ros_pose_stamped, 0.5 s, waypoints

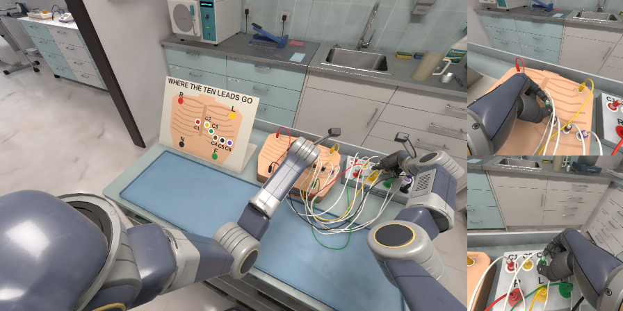R 788 -228 68, 22 44 -87, 91 -42 1, 9, tips 15 30 124, 15 64 125, 6 44 75, -10 40 68, -22 39 59. L 704 9 85, 38 -45 -81, -76 -65 0, 0, tips 15 -36 124, 16 -56 125, 6 -45 63, -11 -43 56, -22 -42 51. Base. Camera 106 36 618, 63 31 -71, 45 -90 0
right_pose: {position: {x: 0.7879, y: -0.2279, z: 0.0680}, orientation: {x: -0.814, y: -0.523, z: -0.218, w: 0.132}}
right_gripper: {position: 0.0091}
right_thumb: {thumb_x: 0.0148, thumb_y: 0.0297, thumb_z: 0.1242}
right_index: {index_x: 0.0151, index_y: 0.0638, index_z: 0.1253}
right_middle: {middle_x: 0.0059, middle_y: 0.0438, middle_z: 0.0750}
right_ring: {ring_x: -0.0104, ring_y: 0.0402, ring_z: 0.0675}
right_little: {little_x: -0.0216, little_y: 0.0394, little_z: 0.0587}
left_pose: {position: {x: 0.7038, y: 0.0093, z: 0.0853}, orientation: {x: 0.864, y: -0.398, z: 0.281, w: 0.131}}
left_gripper: {position: 0.0000}
left_thumb: {thumb_x: 0.0151, thumb_y: -0.0357, thumb_z: 0.1242}
left_index: {index_x: 0.0160, index_y: -0.0562, index_z: 0.1254}
left_middle: {middle_x: 0.0063, middle_y: -0.0451, middle_z: 0.0628}
left_ring: {ring_x: -0.0105, ring_y: -0.0432, ring_z: 0.0559}
left_little: {little_x: -0.0219, little_y: -0.0415, little_z: 0.0512}
base: {forward: 0.0000, left: 0.0000, turn_left: 0.000}

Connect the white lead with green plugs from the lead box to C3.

right_pose: {position: {x: 0.7767, y: -0.2366, z: 0.0999}, orientation: {x: -0.814, y: -0.522, z: -0.219, w: 0.134}}
right_gripper: {position: 0.0040}
right_thumb: {thumb_x: 0.0148, thumb_y: 0.0329, thumb_z: 0.1232}
right_index: {index_x: 0.0153, index_y: 0.0604, index_z: 0.1242}
right_middle: {middle_x: 0.0066, middle_y: 0.0439, middle_z: 0.0753}
right_ring: {ring_x: -0.0096, ring_y: 0.0402, ring_z: 0.0658}
right_little: {little_x: -0.0213, little_y: 0.0394, little_z: 0.0588}
left_pose: {position: {x: 0.7041, y: 0.0089, z: 0.0823}, orientation: {x: 0.864, y: -0.398, z: 0.278, w: 0.130}}
left_thumb: {thumb_x: 0.0163, thumb_y: -0.0508, thumb_z: 0.1191}
left_index: {index_x: 0.0182, index_y: -0.0419, index_z: 0.1197}
left_middle: {middle_x: 0.0063, middle_y: -0.0450, middle_z: 0.0629}
left_ring: {ring_x: -0.0103, ring_y: -0.0430, ring_z: 0.0559}
left_little: {little_x: -0.0217, little_y: -0.0415, little_z: 0.0519}
base: {forward: 0.0000, left: 0.0001, turn_left: 0.000}
